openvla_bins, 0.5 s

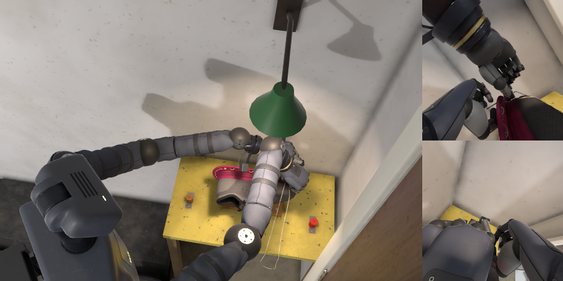R 264 145 1430, -10 52 85, 94 34 -10, 0, tips 17 40 107, 20 51 108, 7 44 69, -10 41 61, -22 40 56. L 277 100 1460, 52 59 62, -83 19 52, 5, tips 17 -32 106, 18 -62 108, 7 -43 74, -10 -40 66, -21 -39 59. Base. Camera 1487, 1 -55 -83

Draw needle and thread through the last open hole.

128 128 128 128 128 128 0 128 128 128 128 128 128 128 128 128 128 128 128 128 128 128 128 128 128 128 128 128 14 128 128 128 128 129 127 128 128 128 128 128 128 128 128 128 128 128 128
